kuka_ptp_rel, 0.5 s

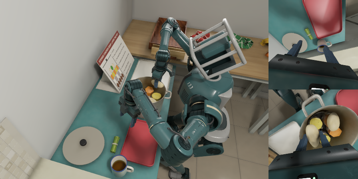R joints 123 23 -94 119 -59 83 -70, 295 -30 200, -1 0 -100, 28 96 0, 40. L joints 142 58 -121 113 109 -97 103, 396 300 237, 10 15 -98, -81 58 1, 74. Torso joints 260. Base. Camera 252 782 985, 16 -67 -73, -97 -26 3

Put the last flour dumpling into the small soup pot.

R: PTP_REL {A1 -5.53, A2 -3.69, A3 -5.37, A4 3.04, A5 -8.87, A6 -6.59, A7 5.30}
R: GRIP(38.7)
L: PTP_REL {A1 0.02, A2 0.14, A3 -0.02, A4 0.05, A5 -0.05, A6 -0.01, A7 -0.06}
